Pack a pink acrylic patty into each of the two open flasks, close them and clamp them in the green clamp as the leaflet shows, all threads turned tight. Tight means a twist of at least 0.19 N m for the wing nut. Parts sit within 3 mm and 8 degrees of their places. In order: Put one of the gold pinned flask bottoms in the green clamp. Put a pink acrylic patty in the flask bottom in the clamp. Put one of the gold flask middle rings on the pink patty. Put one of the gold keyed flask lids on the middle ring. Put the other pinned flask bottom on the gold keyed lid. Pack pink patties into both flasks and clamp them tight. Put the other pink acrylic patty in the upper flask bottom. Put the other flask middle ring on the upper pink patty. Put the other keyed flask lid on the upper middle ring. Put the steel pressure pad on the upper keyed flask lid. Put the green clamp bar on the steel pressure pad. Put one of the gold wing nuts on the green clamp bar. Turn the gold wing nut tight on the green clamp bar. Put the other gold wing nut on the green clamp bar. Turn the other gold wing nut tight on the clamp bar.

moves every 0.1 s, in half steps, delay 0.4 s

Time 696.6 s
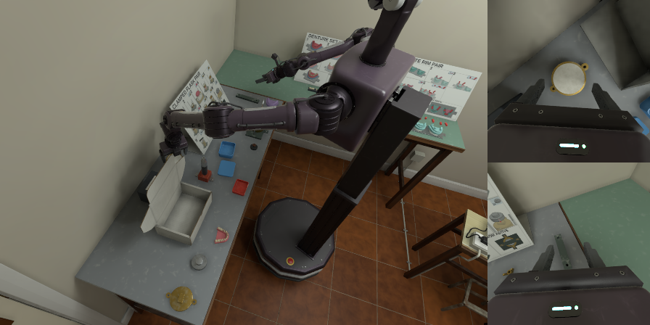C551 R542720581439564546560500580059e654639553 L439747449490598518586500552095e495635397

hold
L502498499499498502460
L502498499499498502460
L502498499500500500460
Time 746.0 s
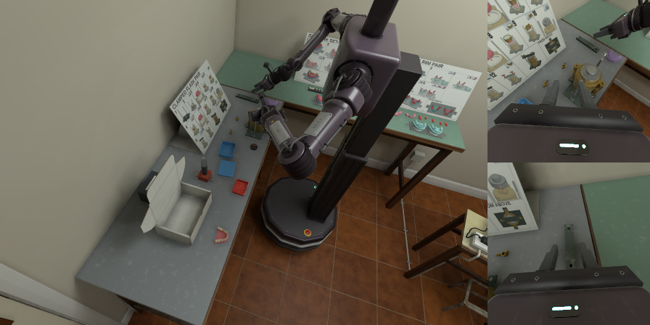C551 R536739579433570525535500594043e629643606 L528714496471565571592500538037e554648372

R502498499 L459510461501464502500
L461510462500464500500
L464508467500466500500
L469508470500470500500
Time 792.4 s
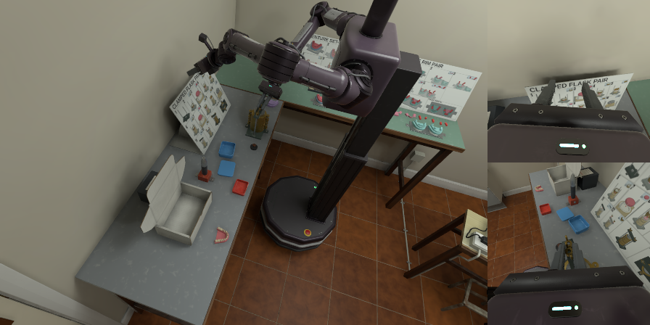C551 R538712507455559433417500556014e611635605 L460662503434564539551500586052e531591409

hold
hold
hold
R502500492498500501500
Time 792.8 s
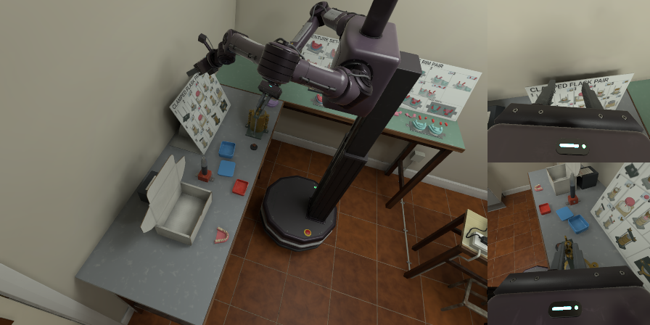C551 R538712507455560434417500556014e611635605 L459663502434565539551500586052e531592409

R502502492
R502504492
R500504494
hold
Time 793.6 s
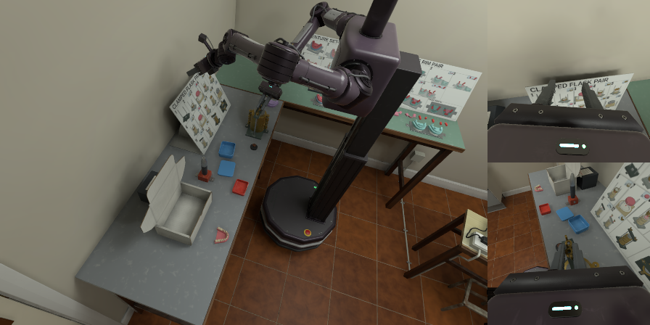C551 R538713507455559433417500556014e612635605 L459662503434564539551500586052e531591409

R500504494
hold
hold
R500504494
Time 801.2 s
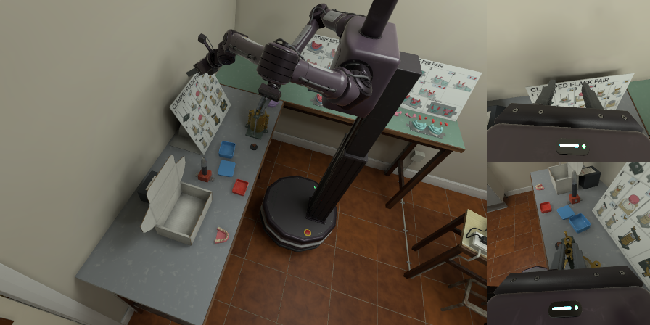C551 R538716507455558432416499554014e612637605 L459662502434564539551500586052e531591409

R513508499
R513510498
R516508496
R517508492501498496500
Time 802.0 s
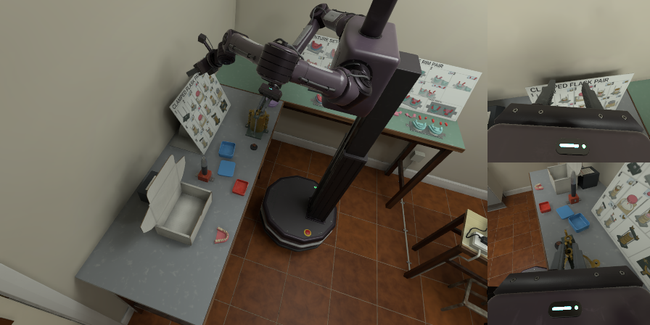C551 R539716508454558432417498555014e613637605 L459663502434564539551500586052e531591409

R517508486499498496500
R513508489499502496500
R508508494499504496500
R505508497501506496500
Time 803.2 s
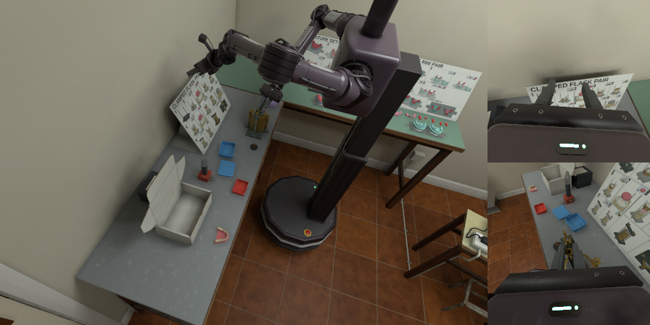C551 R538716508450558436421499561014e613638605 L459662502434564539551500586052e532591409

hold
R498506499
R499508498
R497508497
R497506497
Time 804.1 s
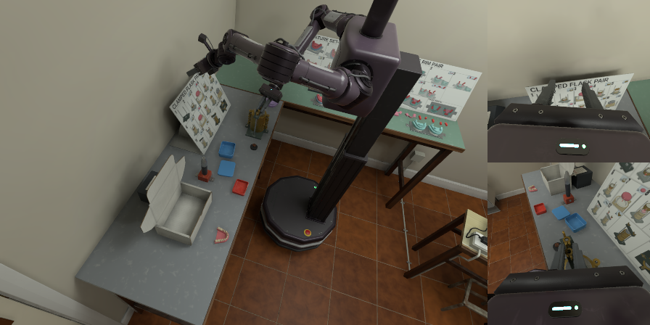C551 R538716508450558436421499561014e613638605 L459662502434564539551500586052e531591409

R494506500
R491506502
hold
R491506504
R488506505
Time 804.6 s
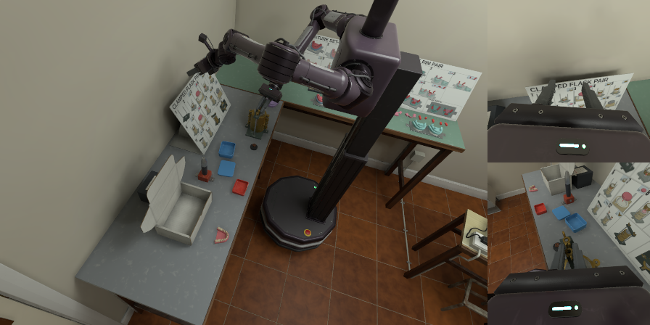C551 R538716508451558435420500561014e612638604 L459662502434564539551500586052e531591409

R490506507
R490504507502504501500
R494504507502504501500
R496504505500502500500
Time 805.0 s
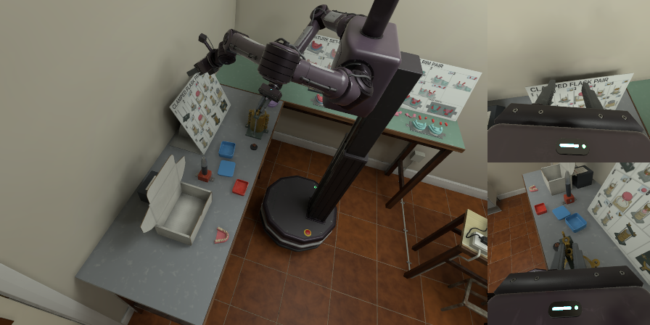C551 R537716508451558435420500560014e612638604 L459662502434564539551500586052e531591409

R498504506500500500500
R498504506500500500500
R497500510
R499498512
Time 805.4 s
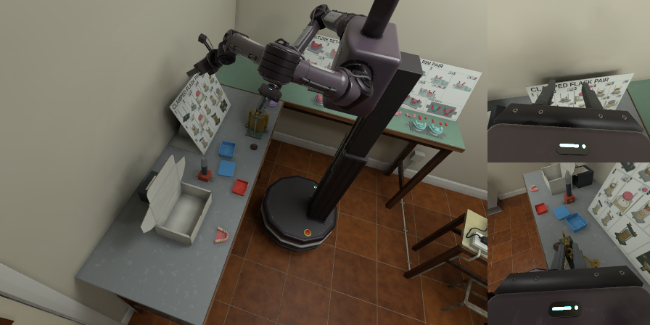C551 R537716508452558434420501560014e612638604 L459662502434564539551500586052e531592409

R501500513
R499504510
hold
R498506506
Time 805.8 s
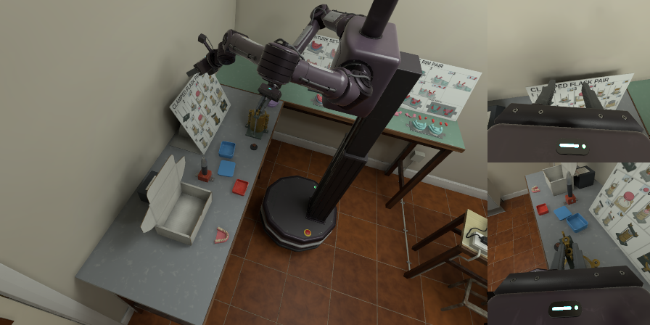C551 R537716508453558433419502559014e613638605 L459662502434564539551500586052e531591409

R501506504
R501508504
R503508505
R505508504
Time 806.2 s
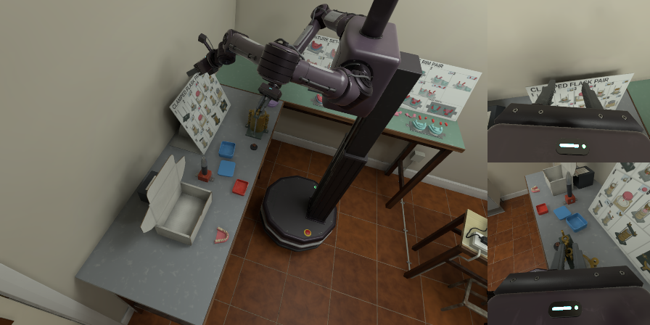C551 R538716509452558433419502559014e613638605 L459662502434564539551500586052e531591409

R508508502
R508508500
R511508499
R513506498
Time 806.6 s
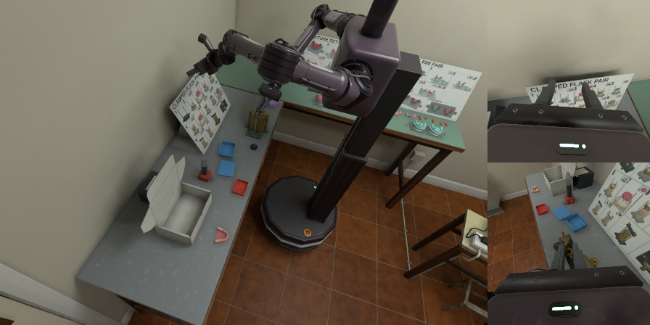C551 R538716509452557434420501560014e614638605 L459662502434564539551500586052e531591409

R514508496
R510508495
R509506492
R507508491
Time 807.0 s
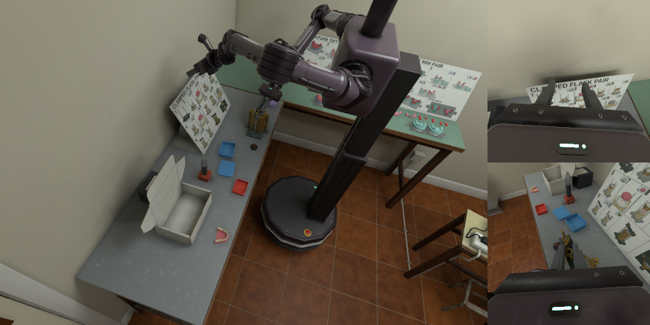C551 R538716509451557434420501560014e614638605 L459663502434564539551500586052e531591409

R502508492
R501506490
R497506489
R495506488
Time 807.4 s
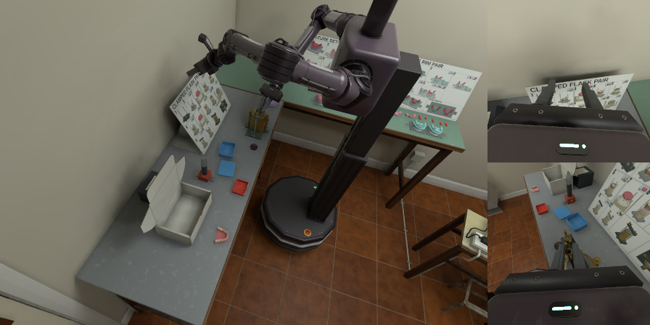C551 R539716508451558435420500560014e614638605 L459662503434564539551500586052e531591409

R495506488
R497506495
R502506499
R504504499
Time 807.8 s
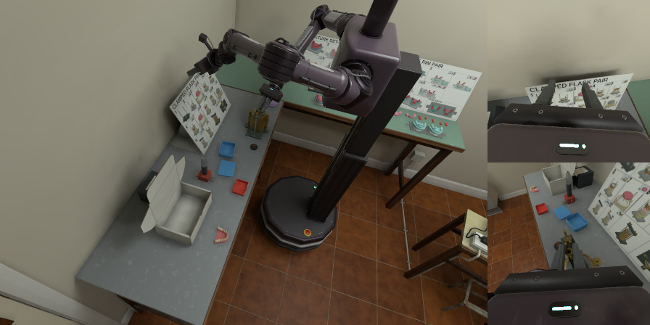C551 R538716508451558434420501560014e613638605 L459662503434564539551500586052e531591409

hold
R504506499500498500500
hold
R502508501
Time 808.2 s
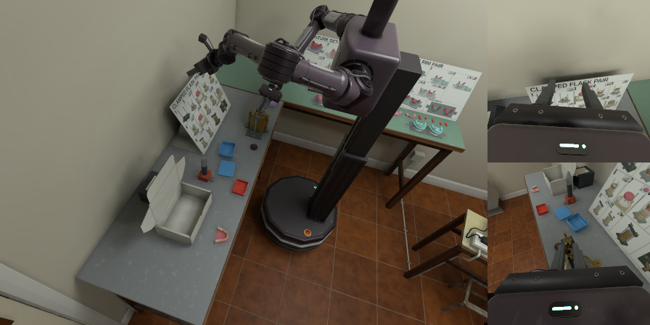C551 R538716507452558434420501560014e613639604 L459662502434564539551500586052e531591409

R501508504502500499500
R502508507
R502506507502502499500
R502506509502504499500
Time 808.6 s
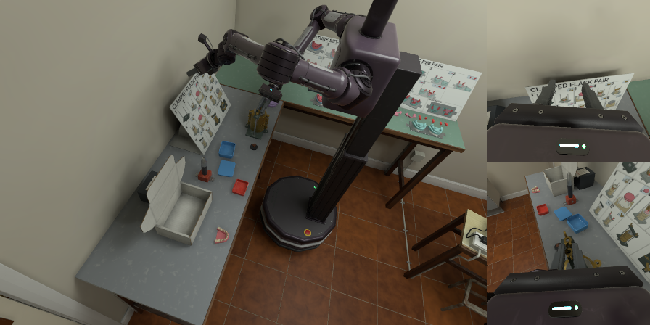C551 R538716507452557434419501559014e613639605 L459662502434564539551500586052e531591409

R501508511
R501508511502498499500
R504508509502494499500
hold
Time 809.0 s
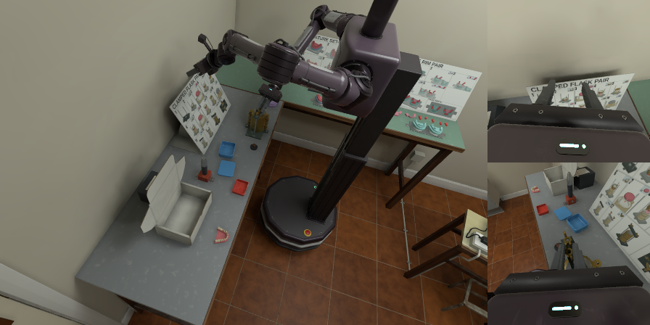C551 R538716508451557434420501560014e613638605 L459662502434564539551500586052e531591409

R503508505502504499500
R503508505502508499500
hold
R505506504501500498500
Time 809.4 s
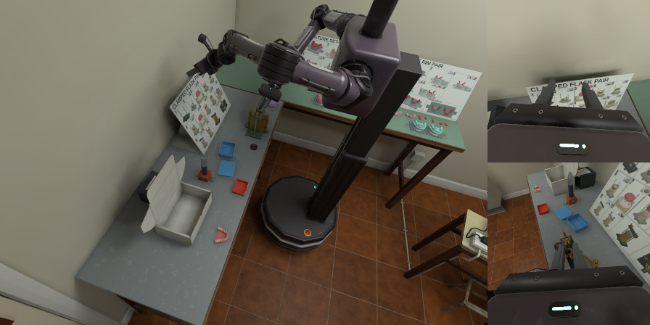C551 R538716508453557433418501558014e613638605 L459662502434564539551500586052e531591409

R505508504502494499500
R506508502502494499500
R504508501502500499500
R504506501502506499500
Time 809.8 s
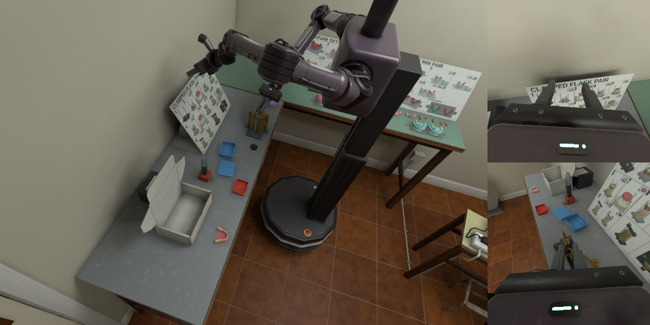C551 R538716508451557434420501560014e614638605 L459662502434564539551500586052e531591409

R502508501501508498500
R502508501501502498500
R504506499501494498500
R502506499502494499500
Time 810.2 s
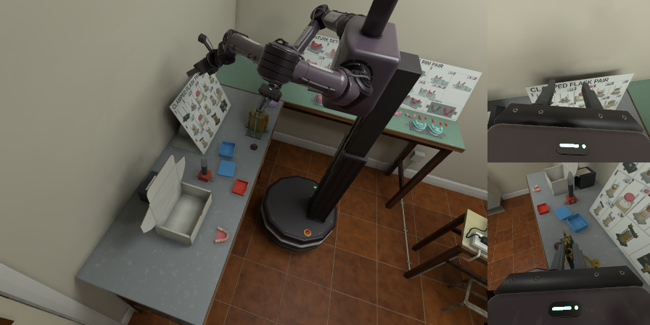C551 R538716508452557433419500559014e613638605 L459662502434564539551500586052e531591409

R502506501
R502508501501504498500
R501506502501508498500
hold
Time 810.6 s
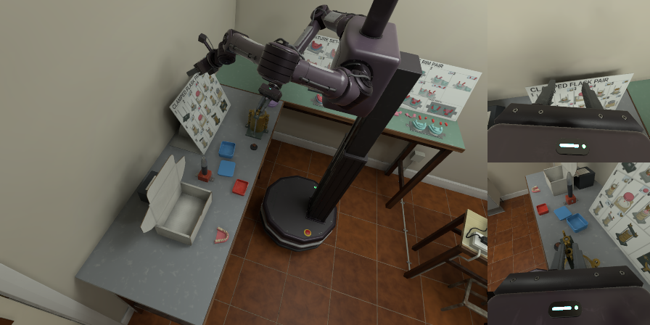C551 R538716508453557433419501558014e613638605 L459662502434564539551500586052e531591409

R504508501502496501500
R506508500502492501500
R506506502
R506506502501504498500
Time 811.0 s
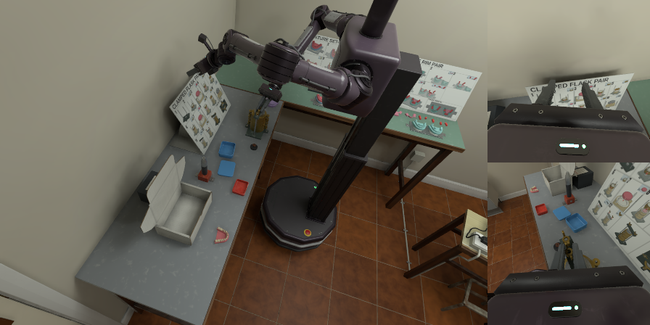C551 R538716508451558435420501561014e613639605 L459662502434564539551500586052e531591409

R506508500501508498500
hold
R507508498501498498500
R507506498501492496500
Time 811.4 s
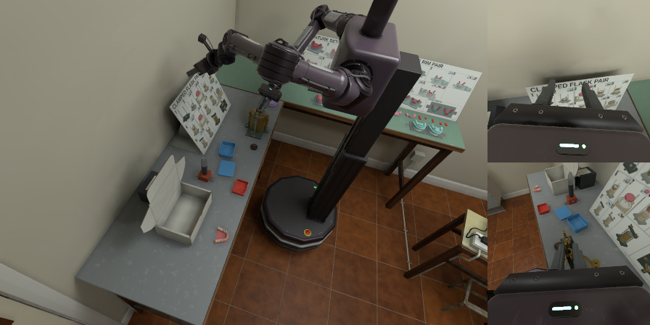C551 R538716508453557433419500558014e613638605 L459663502434564539551500586052e531591409

R507508496
R503508497502502499500
R502508499502506499500
R502506499501506498500
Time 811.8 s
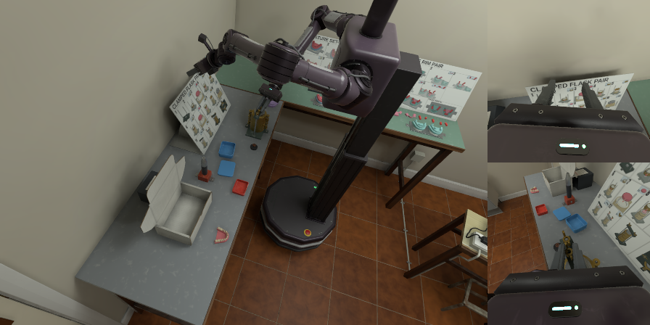C551 R538716508452557433419501559014e613639605 L459662502434564539551500586052e531591409

R500506500501500498500
R500506500501494498500
hold
hold
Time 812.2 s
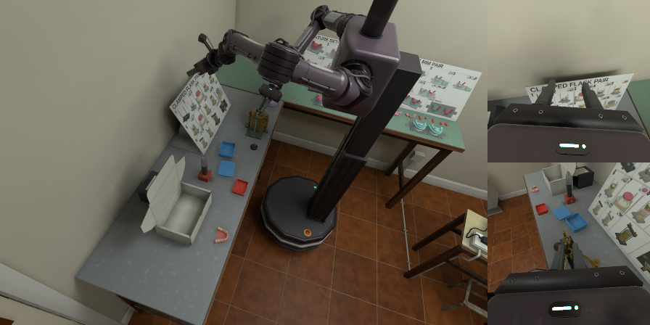C551 R538716508451558435421501561014e613639605 L459662502434564539551500586052e531591409

R502494501
R502490501502502501500
R502484501
R504482501
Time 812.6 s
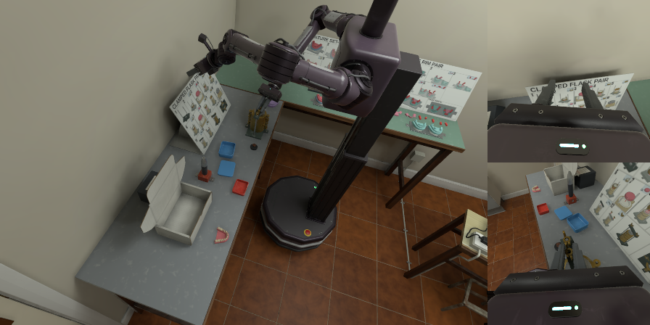C551 R538716508453558433419501558014e613639605 L459662502434564539551500586052e531591409

R508488500502496501500
R508494500504494501500
hold
hold
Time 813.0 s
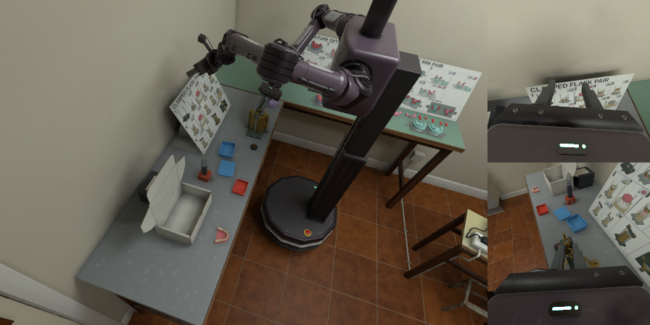C551 R538714508452558434419501559014e614637605 L459663502434564539551500586052e531591409

hold
hold
hold
R502500494
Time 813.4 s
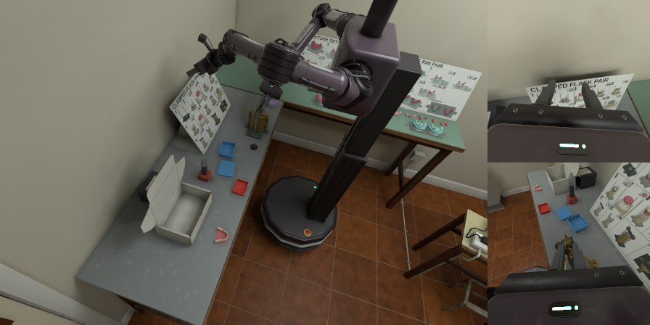C551 R539713509454559434418499557014e614636605 L459662502434564539551500586052e531591409

R498500491
R495498490
R495498490
R495498488
R494498486
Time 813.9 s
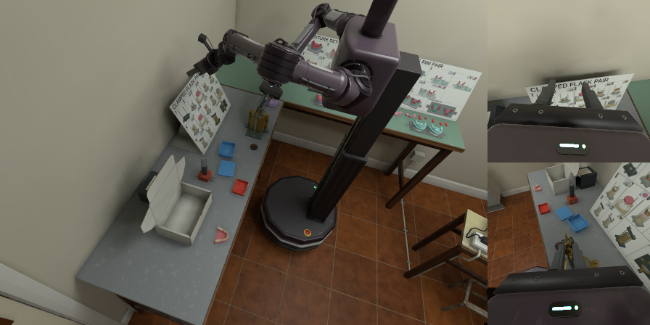C551 R538713508454559434418500557014e614637605 L459662502434564539551500586052e531591409

R490498483
R490498478
R499498496499500502500
hold
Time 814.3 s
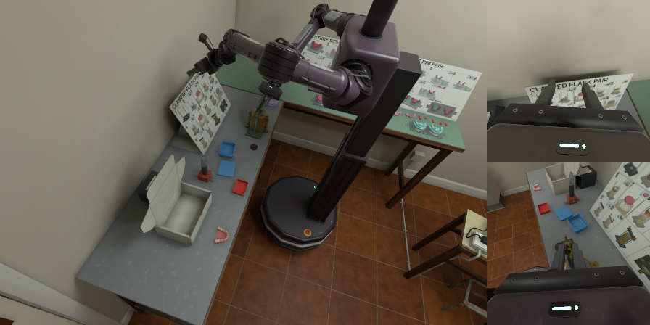C551 R538713507454560434418500557014e612637605 L460662503434564539551500586052e531591409

hold
hold
hold
hold
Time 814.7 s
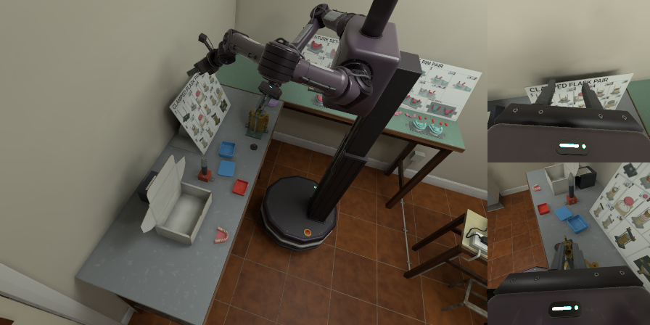C551 R537713507454560435418499557014e612637605 L459663502434565539551500586052e531592409

R502500494
R502502494498500501500
R502506494
hold
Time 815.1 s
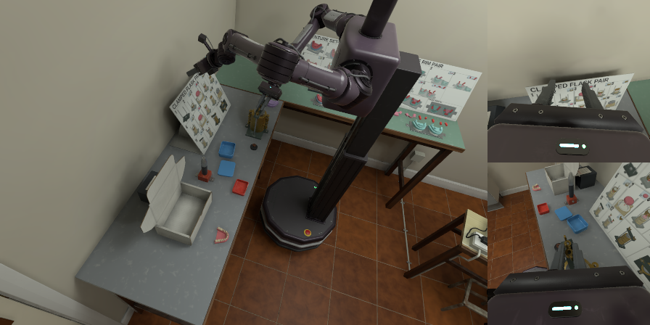C551 R537713507454560435418499557014e612637605 L459662502434564539551500586052e531591409

hold
R501502496
R501504496
hold
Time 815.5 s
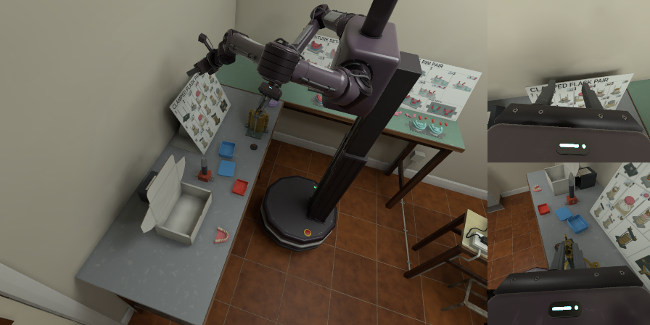C551 R538714507453559434418499557014e613638605 L459662503434564539551500586052e531591409

R499502496
R499504496
R499504496
R499504496
hold
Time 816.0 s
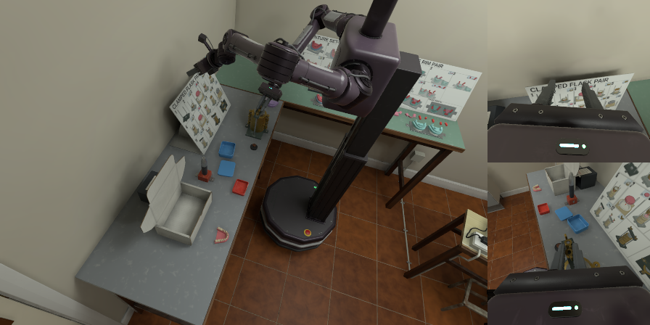C551 R538714507453559434418499557014e613638605 L459662503434564539551500586052e531591409

R499504496
hold
R499504496
hold
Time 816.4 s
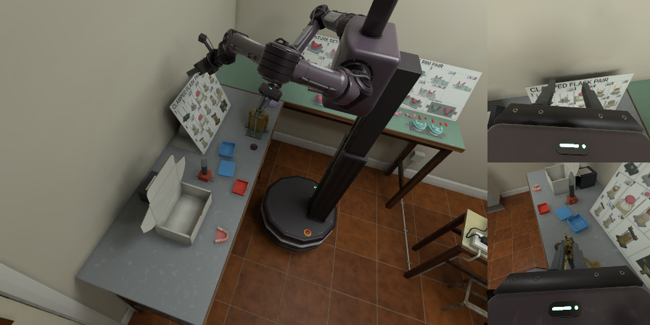C551 R538715507453559434418499557014e613638605 L459662503434564539551500586052e531591409

R501502496
R501504496
hold
hold
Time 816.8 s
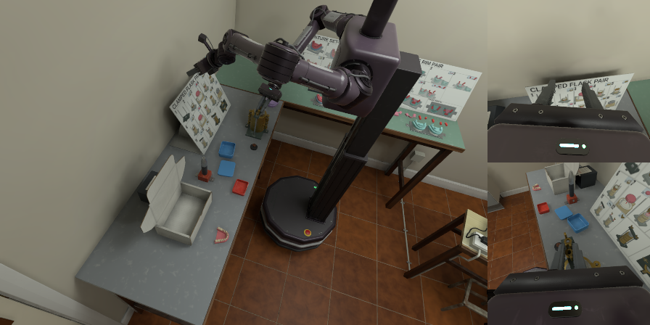C551 R538716507453559434418499557014e612639604 L459662503434564539551500586052e531591409

R501506496
hold
R501506498502498499500
R502504499
